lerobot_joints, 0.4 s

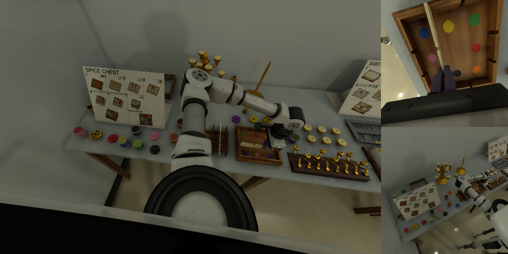R joints -12 90 105 109 95 76 -7, 590 -307 62, 0 0 -100, 100 0 0, 4. Torso joints 685. Base. Head 8 56. Camera 240 10 684, 55 8 -83, 14 -99 0
{"j1.pos": -12.3, "j2.pos": 90.1, "j3.pos": 105.1, "j4.pos": 108.9, "j5.pos": 94.8, "j6.pos": 75.6, "j7.pos": -7.1, "grip.pos": 4, "t1.pos": 685.3, "forward.pos": 0.0, "left.pos": 0.0, "turn_left.pos": 0.0, "pan.pos": 8.0, "tilt.pos": 56.4}

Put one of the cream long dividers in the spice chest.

{"j1.pos": -12.1, "j2.pos": 89.3, "j3.pos": 106.2, "j4.pos": 108.3, "j5.pos": 95.8, "j6.pos": 74.9, "j7.pos": -7.1, "grip.pos": 0, "t1.pos": 685.3, "forward.pos": 0.0, "left.pos": 0.0, "turn_left.pos": 0.0, "pan.pos": 8.0, "tilt.pos": 56.4}
